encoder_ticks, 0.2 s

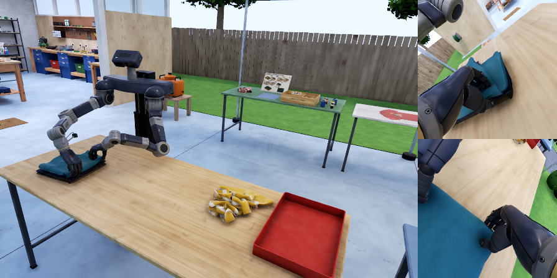R joints 6 75 -74 42 90 -76 -60, 588 -9 858, 0 -21 -98, -2 98 -21, 33, tips 14 21 124, 21 70 125, 4 69 126, -12 70 121, -28 72 109. L joints 37 34 -66 99 71 -78 -48, 400 -7 858, 0 -21 -98, -2 98 -21, 31, tips 15 -24 124, 21 -70 125, 4 -70 125, -13 -70 121, -27 -72 110. Torso joints 545. Base. Camera 1542 1187 1627, -86 -34 -37, -38 92 4
2120,2900,1206,2531,3067,1182,1366,33,14,21,124,21,70,125,4,69,126,-12,70,121,-28,72,109,2472,2439,1301,3177,2850,1157,1501,31,15,-24,124,21,-70,125,4,-70,125,-13,-70,121,-27,-72,110,545,0,0,2048

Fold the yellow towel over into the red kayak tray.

2112,2902,1208,2527,3066,1183,1370,38,15,19,124,21,74,125,4,74,126,-12,74,121,-28,77,109,2477,2439,1302,3180,2852,1153,1499,37,15,-20,124,21,-74,125,4,-73,125,-13,-74,121,-27,-77,110,545,0,0,2048
